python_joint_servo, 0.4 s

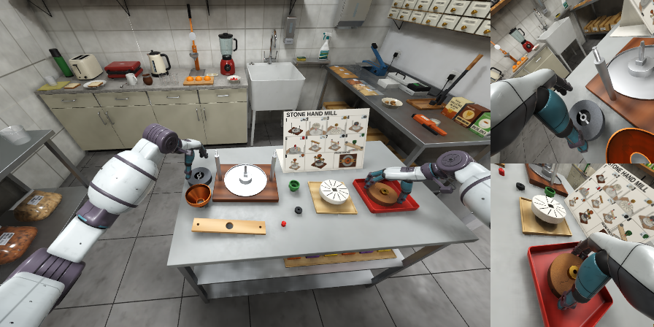R joints 36 63 -27 71 100 -64 -64, 635 -607 32, -1 0 -100, 66 75 -1, 108, tips 22 -5 153, 34 123 154, 9 123 155. L joints 41 35 -27 101 38 -75 12, 727 229 103, 0 0 -100, -95 30 0, 119, tips 21 14 152, 34 -130 154, 9 -130 155. Torso joints 553. Base. Head 1 44. Camera 131 1 687, 72 1 -69, 1 -100 0
right.servo_j([0.622, 1.106, -0.473, 1.242, 1.740, -1.110, -1.111])
right.gripper.move(0.108)
right.move_thumb(0.022, -0.005, 0.153)
right.move_index(0.034, 0.123, 0.154)
right.move_middle(0.009, 0.123, 0.155)
left.servo_j([0.716, 0.618, -0.468, 1.769, 0.666, -1.313, 0.218])
left.gripper.move(0.119)
left.move_thumb(0.021, 0.014, 0.152)
left.move_index(0.034, -0.130, 0.154)
left.move_middle(0.009, -0.130, 0.155)
torso.move(0.553)
base.move(0.000, 0.000, 0.000)
head.move(0.009, 0.767)

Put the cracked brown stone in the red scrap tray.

right.servo_j([0.621, 1.104, -0.471, 1.239, 1.743, -1.109, -1.113])
right.gripper.move(0.114)
right.move_thumb(0.022, -0.009, 0.153)
right.move_index(0.033, 0.125, 0.154)
right.move_middle(0.008, 0.127, 0.155)
left.move_middle(0.009, -0.131, 0.155)
